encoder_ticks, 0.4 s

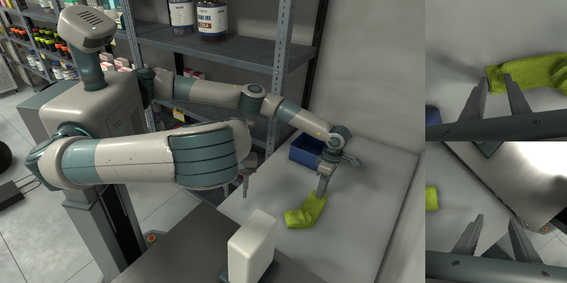R joints 111 13 -117 116 -80 62 -3, 481 -3 148, 0 0 -100, -99 -16 0, 50. L joints 82 13 -97 38 -84 78 -1, 799 176 28, -3 -7 -100, -42 -90 7, 34. Torso joints 769. Base. Camera 578 -616 819, -22 78 -59, 97 23 -5
3312,2194,717,3368,1137,2750,2012,50,2976,2197,946,2482,1092,2934,2042,34,769,0,0,2048

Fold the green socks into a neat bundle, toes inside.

3312,2194,717,3367,1137,2750,2011,50,2968,2196,946,2478,1090,2927,2039,34,768,0,0,2048
